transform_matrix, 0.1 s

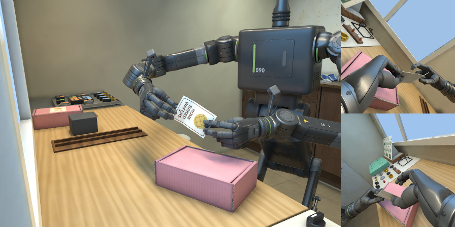R 543 -97 1040, -27 84 -48, 95 31 1, 43, tips 15 20 124, 23 76 125, 6 79 125, -10 41 62, -21 39 56. L 502 -13 999, 33 -94 -3, -94 -33 0, 0, tips 14 -41 124, 26 -48 125, 5 -53 125, -10 -43 56, -22 -42 51. Base. Camera 1127 376 1223, -74 -62 -24, -64 77 -3
right matrix: -0.156 0.951 -0.265 0.543 0.450 0.308 0.839 -0.097 0.879 0.012 -0.476 1.040; gripper: 0.043; thumb: 0.015 0.020 0.124; index: 0.023 0.076 0.125; middle: 0.006 0.079 0.125; ring: -0.010 0.041 0.062; little: -0.021 0.039 0.056
left matrix: 0.010 -0.944 0.330 0.502 -0.027 -0.330 -0.943 -0.013 1.000 0.000 -0.029 0.999; gripper: 0.000; thumb: 0.014 -0.041 0.124; index: 0.026 -0.048 0.125; middle: 0.005 -0.053 0.125; ring: -0.010 -0.043 0.056; little: -0.022 -0.042 0.051
base: 0.000 0.000 0.000

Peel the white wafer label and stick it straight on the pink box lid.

right matrix: -0.149 0.946 -0.288 0.539 0.422 0.324 0.847 -0.097 0.894 0.005 -0.448 1.040; gripper: 0.030; thumb: 0.016 0.028 0.123; index: 0.023 0.069 0.124; middle: 0.006 0.072 0.124; ring: -0.010 0.041 0.060; little: -0.021 0.040 0.055
left matrix: -0.001 -0.944 0.331 0.503 -0.012 -0.331 -0.944 -0.014 1.000 -0.005 -0.011 0.998; thumb: 0.018 -0.068 0.111; index: 0.020 -0.037 0.120; middle: 0.005 -0.041 0.118; ring: -0.011 -0.043 0.055; little: -0.021 -0.041 0.051
